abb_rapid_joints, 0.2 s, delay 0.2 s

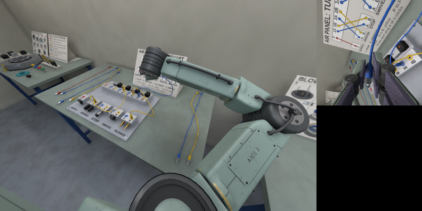R joints 43 103 -65 126 67 -75 -27, 721 228 1085, 74 38 -56, -50 -27 -83, 11. Torso joints 621. Base. Camera 234 24 1354, 69 21 -69, 30 -95 0
MoveAbsJ [42.7,102.8,-64.6,126.1,66.7,-74.8,-27.3], vmax, fine, tool0;
g_MoveTo 11.0;
Set_torso [620.7];
Set_base [0.0,0.0,0.0];

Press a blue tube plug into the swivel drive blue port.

MoveAbsJ [29.7,108.4,-77.0,137.6,42.0,-79.6,-41.7], vmax, fine, tool0;
g_MoveTo 0.5;
Set_base [-0.2,0.1,0.0];
